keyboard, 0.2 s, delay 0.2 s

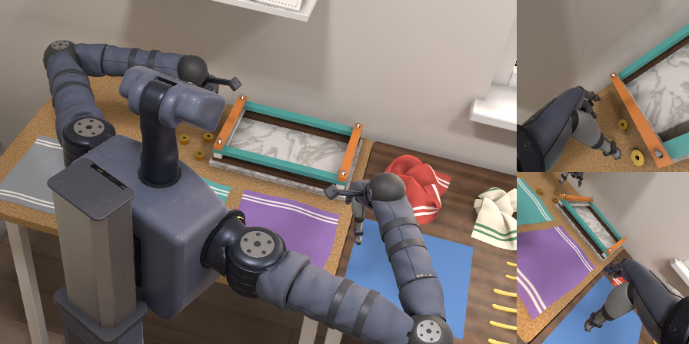R 309 1213 1144, 0 100 0, -4 0 100, 96, tips 15 -12 123, 21 106 124, 4 106 125, -13 107 122, -28 104 102. L -31 1262 1552, 0 100 0, -24 0 -97, 71, tips 15 12 123, 15 -105 124, 6 -44 76, -10 -40 68, -21 -38 62. Base. Camera 2144, 5 69 72, 100 -8 0

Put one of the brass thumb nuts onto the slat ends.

L> f4 e1 x22 thumb 0 -7 0 index 0 3 0
